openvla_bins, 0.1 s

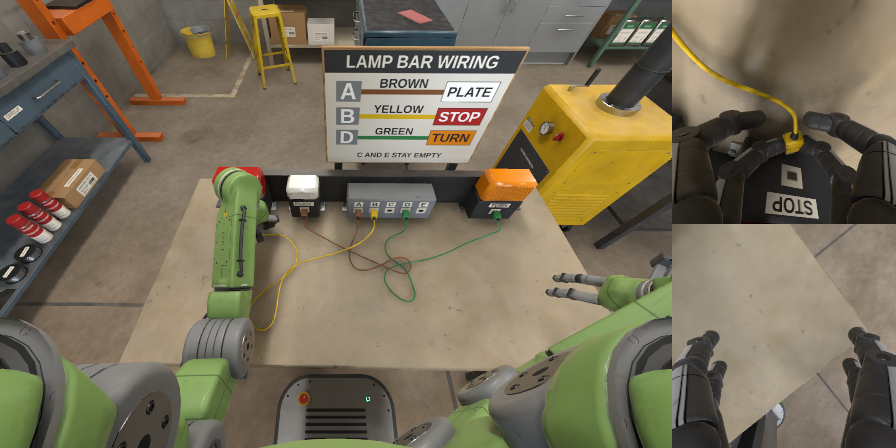R 538 169 541, 24 35 90, 79 48 -40, 126, tips 18 -74 147, 18 74 147, -18 74 147, -18 -74 147. L -242 6 792, -13 32 94, -91 34 -25, 32, tips 18 24 131, 18 -24 131, -18 -4 141, -18 25 148. Base. Head 0 54. Camera 1490, 0 -58 -81

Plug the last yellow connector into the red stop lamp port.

128 128 128 128 128 128 255 128 128 128 128 128 128 128 128 128 128 128 128 126 128 117 125 128 136 63 128 128 128 128 128 128 128 128 128 128 128 128 128 128 128 128 128
